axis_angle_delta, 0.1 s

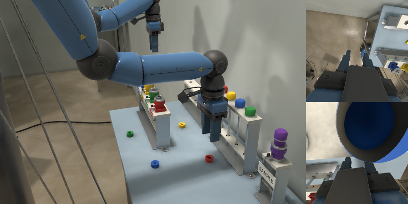R 531 -170 101, 0 -1 -100, 10 -99 1, 40. L 506 411 225, 0 0 -100, -7 -100 1, 40. Base. Camera 191 -887 584, 20 88 -43, 97 -24 -4

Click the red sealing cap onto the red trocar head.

right position: 0.1 0.1 -3.7; rotation: -0.14 -0.86 -0.48 0.4
left position: 0.0 0.0 0.0
base: 0.0 0.0 0.0
